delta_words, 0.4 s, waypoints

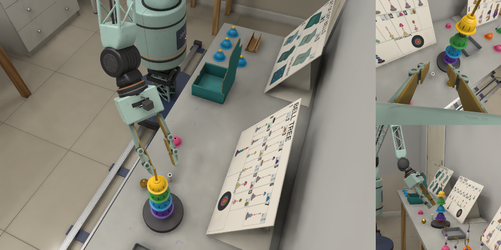R -86 807 456, 32 77 -56, -87 0 -50, 62. Base. Camera 935, -1 80 60, 100 1 0

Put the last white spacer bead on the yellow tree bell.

R right 11 down 43 away 14 tipaway 0 B500500500
